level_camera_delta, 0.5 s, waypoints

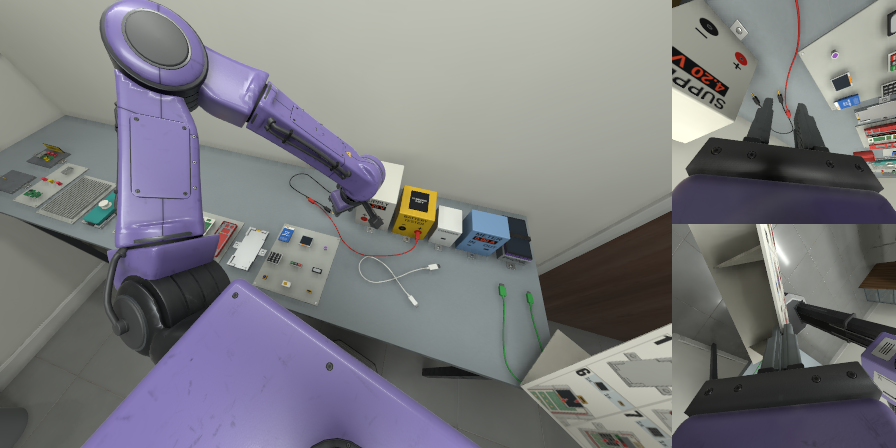R 676 369 -112, -39 87 -31, -69 -50 -53, 2. L 19 516 400, -17 93 34, -89 0 -46, 32. Base. Head 32 56. Camera 652, 0 83 56, 100 0 0

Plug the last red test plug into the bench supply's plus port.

R500499500500500501498 L403557627500451500500 B500500500
